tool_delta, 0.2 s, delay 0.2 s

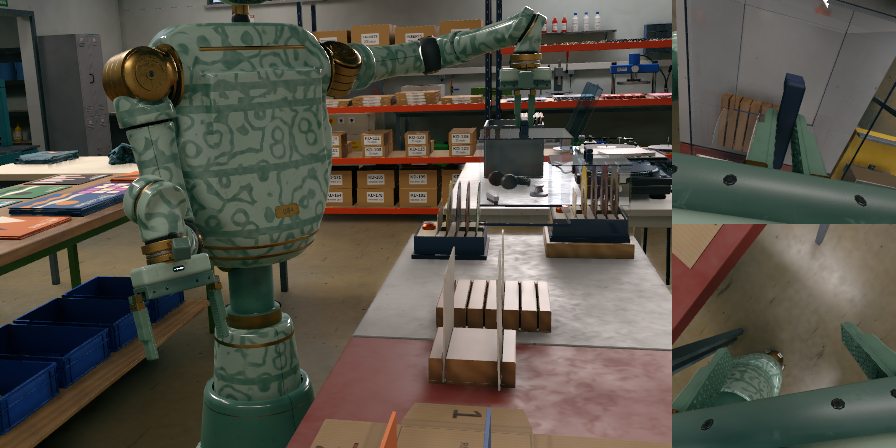R -237 393 1062, 20 96 -22, -74 0 -67, 110. L 421 147 1725, -1 100 1, 98 1 -19, 16. Base. Camera 524, -1 21 98, 100 4 0

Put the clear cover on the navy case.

R500501500 L565423478502503502484 B500500500
